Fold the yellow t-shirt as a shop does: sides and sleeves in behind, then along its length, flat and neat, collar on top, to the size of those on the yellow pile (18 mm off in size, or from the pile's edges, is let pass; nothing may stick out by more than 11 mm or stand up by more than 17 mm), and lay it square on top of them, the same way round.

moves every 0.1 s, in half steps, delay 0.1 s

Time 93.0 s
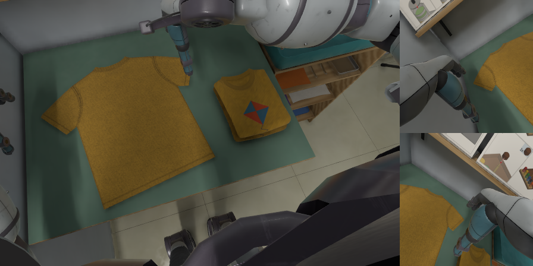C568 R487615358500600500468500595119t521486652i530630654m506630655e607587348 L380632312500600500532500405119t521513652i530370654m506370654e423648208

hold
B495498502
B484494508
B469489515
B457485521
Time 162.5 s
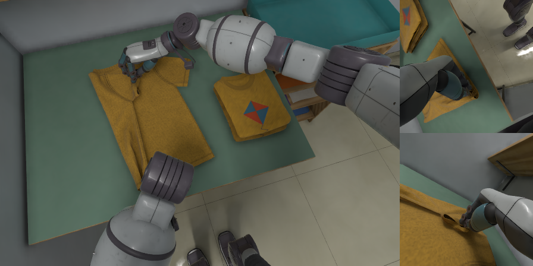C568 R443668374454588489413453487000t518554653i534554652m506566655e581605330 L464670284430571499438439450000t517449653i530439654m506440654e441647179

R482484483 L493486495501496493500
R480482479503502496500 L490486494501496493500
R478482476503504494500 L489486497502496492500
R475480475503504494500 L486484496502494490500
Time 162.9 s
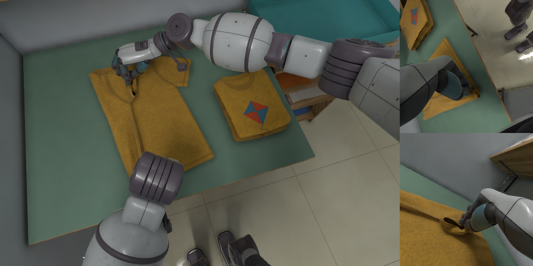C568 R439665370457590492411456489000t518554653i534554652m506566655e582602332 L462668283434575498436443448000t517449653i530439654m506440654e441646177

R472478474503504494500e493466522 L484484495502494490500
R470480473503504494500e489460526 L483486493502494490500
R467478472503504494500e483456527 L483486493501494488500
R466482470503504494500e477454526 L482488492502494487500
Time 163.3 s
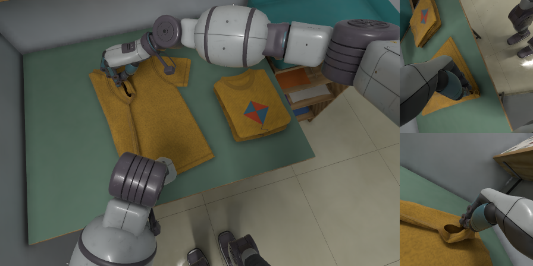C568 R433661364461592496408461491000t518554653i534554652m506566655e581595337 L459665282440580496435449444000t517449653i530439654m506440654e440646175

R463480472505504493500e469448528 L480486492503494489500
R459480470504504491500 L479486491503494489500
R459482470503504489500 L479488491502492487500e504498482
R458480472503504489500 L478490489502492487500e506498481
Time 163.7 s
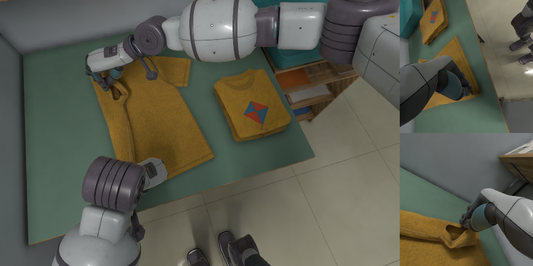C568 R424656357468595500405468493000t518554653i534555652m506566655e572581344 L455662280450586495433457440000t517449653i530439654m506440654e439645170

R456480473504504491500 L479492491502494487500
R456486473504504491500 L479494491502494487500
R456486473504504491500 L477496492503494489500
R456492473503504489500 L479500491503494489500
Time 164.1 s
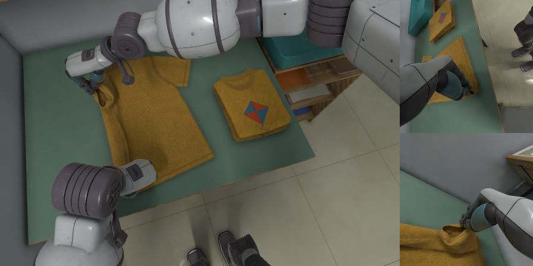C568 R415653353474596503404474495000t518554653i534555652m506566655e564575346 L451660278457590495432464436000t517449653i530439654m506440654e439644167

R459496474503504489500 L481502490503494489500
R461498478505504493500e452494491 L482502492503494489500
R462504480503504494500e454496490 L482502492504494491500
R465508480503502494500 L483504493504494491500
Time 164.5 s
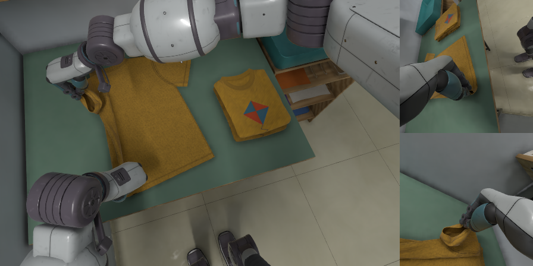C568 R407653347481598506402481497000t518554653i534555652m506566655e553574344 L447661276465594496432472432000t517449653i529439654m506440654e439643162

R469512480503502494500 L485506492502496490500
R469508485503502494500 L486504494502496492500
R473510487502502495500 L488506495503496494500
R477510487503502496500 L491508496503498494500
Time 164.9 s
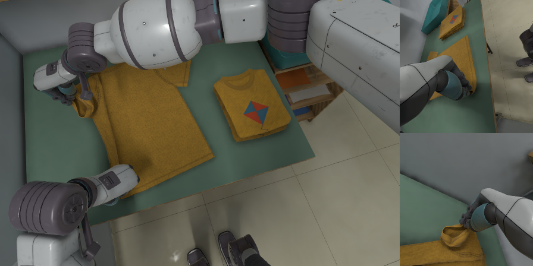C568 R400655344486599508401486498000t518554653i534555652m506566655e544574342 L444662275471596497433477429000t517449653i529439654m506440654e439642157

R484510491 L491506496502498495500
R490504494502500499500
R497502499
hold
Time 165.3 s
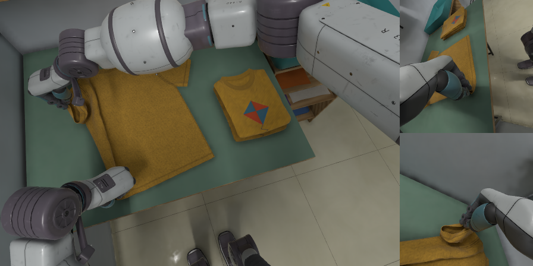C568 R397657342487599509401488499000t518554653i534555652m506566655e539575340 L443663274474597497433480428000t517449653i529439654m506440654e440641155

hold
hold
hold
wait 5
R506500503
